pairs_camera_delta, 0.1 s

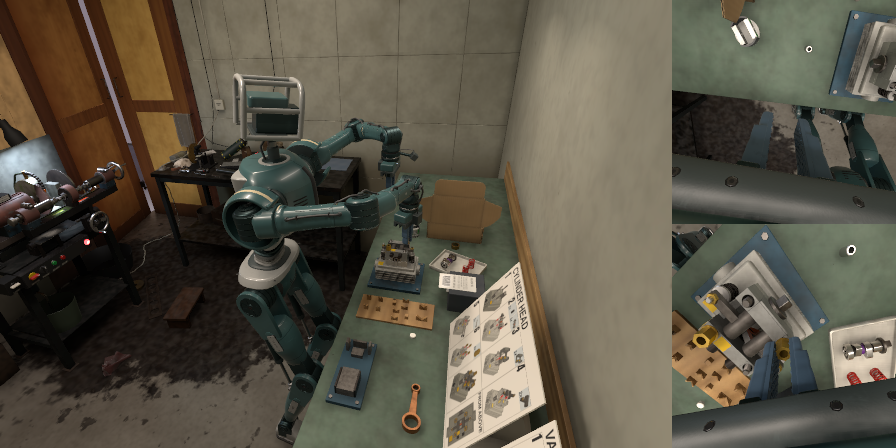R 250 53 1328, 6 86 51, 65 -42 63, 13. L 208 -134 1449, 6 86 50, -38 49 -78, 24. Base. Camera 882, -6 -86 -51

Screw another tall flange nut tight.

R: position x=+0 y=+1 z=+1 rotation rx=+1.6 ry=+25.2 rz=+14.8 grip=-13 | L: position x=+0 y=+0 z=+0 | base forward=+0 left=+0 turn_left=+0.0
